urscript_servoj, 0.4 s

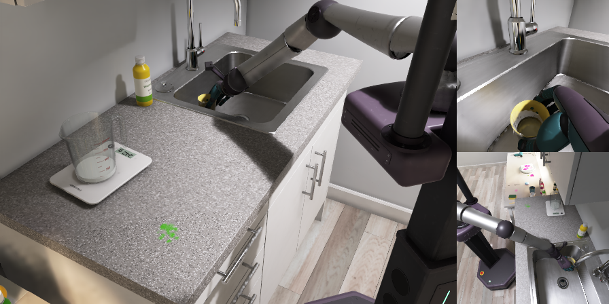R joints -17 96 26 43 59 -21 -27, 744 334 850, 23 50 -83, 91 -42 -1, 54, tips 15 11 125, 21 81 125, 4 80 125, -12 74 122, -28 76 109. Torso joints 881. Camera -606 659 1642, 78 -23 -59, -28 -96 1
servoj([-0.2897, 1.6823, 0.4524, 0.7458, 1.0253, -0.3731, -0.4759])
rq_move(111)
set_thumb([0.015, 0.011, 0.125])
set_index([0.021, 0.081, 0.125])
set_middle([0.004, 0.080, 0.125])
set_ring([-0.012, 0.074, 0.122])
set_little([-0.028, 0.076, 0.109])
set_torso([0.881])

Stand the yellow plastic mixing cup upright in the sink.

servoj([-0.3353, 1.8427, 0.4504, 0.5362, 1.0748, -0.3268, -0.5383])
rq_move(150)
set_thumb([0.016, 0.029, 0.123])
set_index([0.021, 0.070, 0.124])
set_middle([0.004, 0.075, 0.124])
